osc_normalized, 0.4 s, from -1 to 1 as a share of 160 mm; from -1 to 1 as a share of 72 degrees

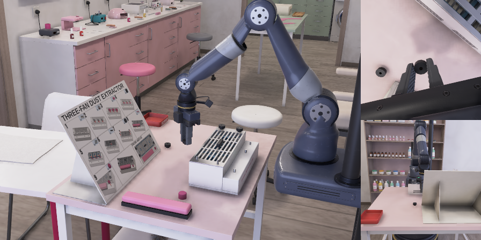R 508 54 70, -1 0 -100, -79 61 0, 23. Base. Camera -3 1469 718, 33 -87 -35, -93 -36 2

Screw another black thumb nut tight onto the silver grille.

[-0.059, 0.111, 0.050, -0.002, -0.001, 0.193, 0.75, 0.000, 0.000, 0.000]
